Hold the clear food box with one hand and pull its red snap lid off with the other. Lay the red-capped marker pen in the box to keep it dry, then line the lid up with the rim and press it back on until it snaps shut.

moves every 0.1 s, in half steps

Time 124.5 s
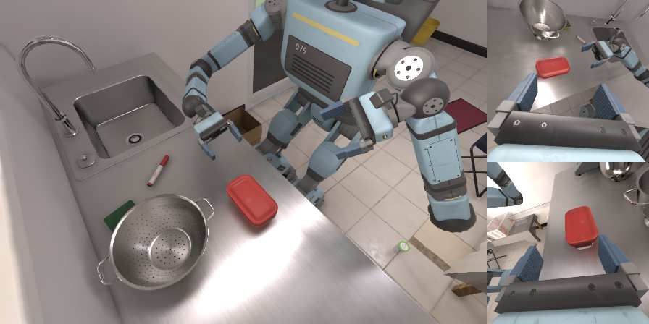C553 R486644363561530427422512439094e450653494 L546598339415553498485479597094e642652316

R515612444499502521500e507494461
R511590459499500516500e507494468
R506564475500500513500e506496479
R503534487e502496490
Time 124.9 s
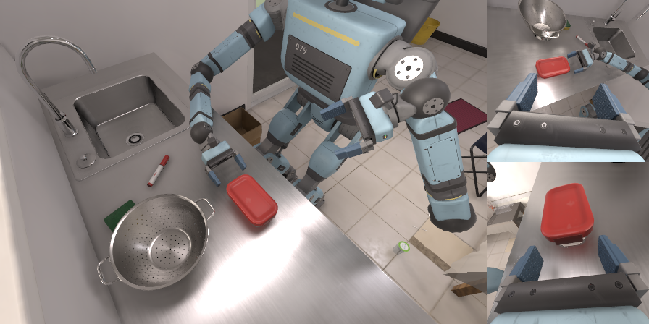C553 R489664354557537427421501439094e452653487 L546598339415553498485479597094e642652316

hold
hold
R498500501
hold
R500500500
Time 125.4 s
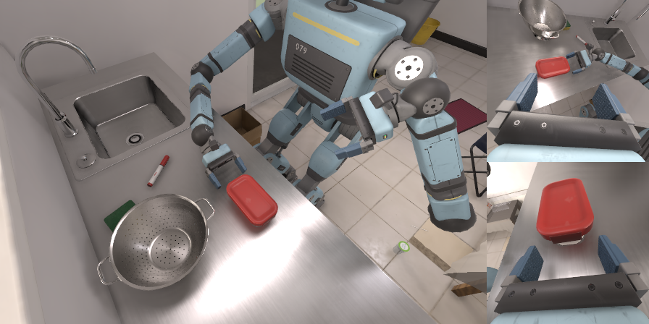C553 R489666353556537426420501439094e452652487 L546598339415553498485479597094e642652316

hold
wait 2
R513514485498500501500 L491518491497510499500
R523526469 L480540483495522498500
R528526462 L470562470491534495500
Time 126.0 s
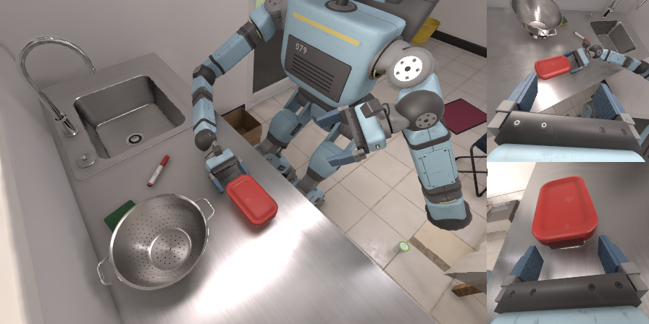C553 R491668350556537426421500439094e454654483 L544602337416554504493481598094e643655318

R528518462 L462576463488542495500
R527510464 L459584462488546495500e496534524
R523504471 L458588460487548495500e486528518
R514500482 L457590459487550495500e479518508
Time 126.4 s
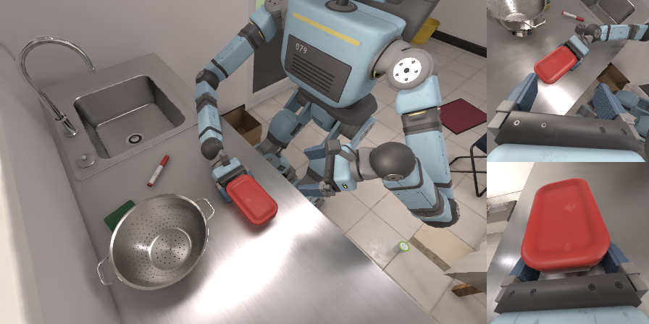C553 R498671342556537426421500439094e458655476 L534622328425559530530491595094e643662323

L457592459486550494500e471510501
L459590458486550494500e460504495
L459588458487550495500e454500493
L462584459487546495500e449498492
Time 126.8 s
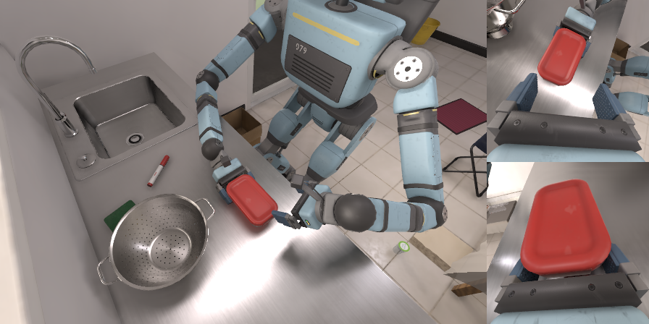C553 R498671342556537426420500439094e458655475 L526640319441565548560496580094e634664323

L465576461487542495500
L474558470489532496500
L483538479492522497500
L493520490
